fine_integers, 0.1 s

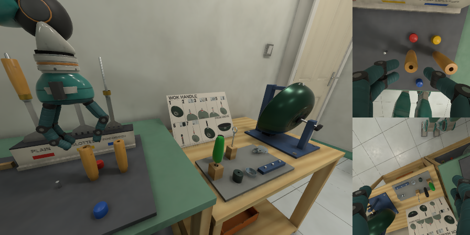R 329 -296 454, -1 0 -100, 0 100 0, 126, tips 0 -75 146, 12 74 147, -12 74 147. L 447 223 136, 0 0 -100, 36 -93 0, 39, tips 0 29 145, 12 -27 146, -12 -27 146. Base. Camera 201 0 281, 94 0 -35, 0 -100 0
32865,-29629,45444,-36,-31349,47,12610,0,-7491,14558,1152,7367,14673,-1152,7366,14673,44669,22332,13591,-30854,-5829,38,3892,0,2872,14507,1152,-2731,14626,-1151,-2730,14614,0,0,0

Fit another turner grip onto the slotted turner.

32871,-29597,45480,-34,-31349,49,12610,0,-7487,14560,1151,7360,14675,-1151,7360,14675,44570,22331,11491,-30863,-5840,41,3870,0,2885,14505,1152,-2688,14617,-1152,-2717,14612,-2,5,0
